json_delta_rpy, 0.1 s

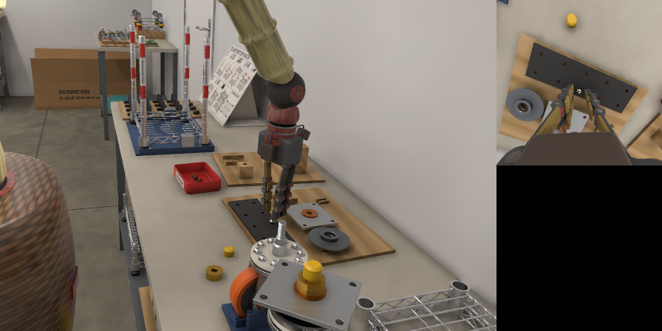R 610 222 60, 0 0 -100, -59 80 0, 24. Base. Camera 338 -684 542, 20 90 -38, 98 -19 7

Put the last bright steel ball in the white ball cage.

{"arm": {"position": {"x": -0.3, "y": -0.4, "z": -5.3}}}
